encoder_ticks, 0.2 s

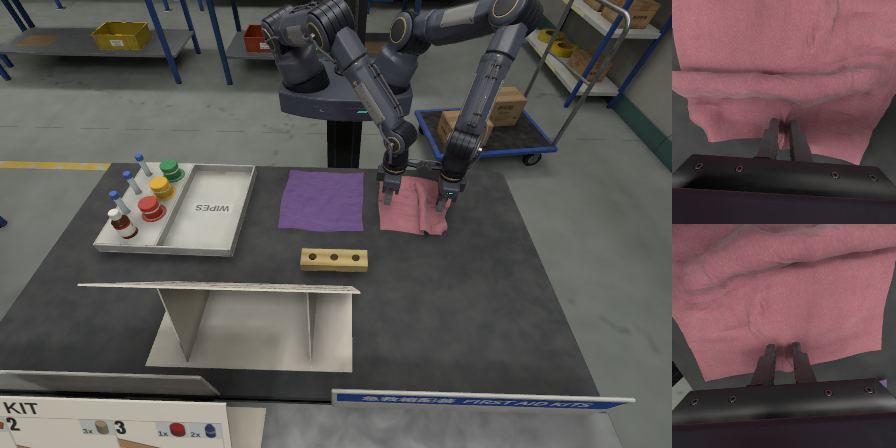R joints -35 81 1 66 -25 47 -27, 470 144 13, 0 -1 -100, 99 -16 0, 20. L joints 27 55 17 92 -55 41 -73, 494 300 13, 0 0 -100, -99 15 0, 13. Torso joints 583. Base. Camera 1181 1 747, -63 -2 -77, -4 100 1
1651,2969,2062,2804,1767,2588,1745,20,2361,2675,2237,3092,1424,2516,1221,13,583,0,0,2048

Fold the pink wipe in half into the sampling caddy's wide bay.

1653,2974,2065,2799,1768,2587,1741,12,2358,2679,2235,3095,1424,2513,1225,8,583,0,0,2048
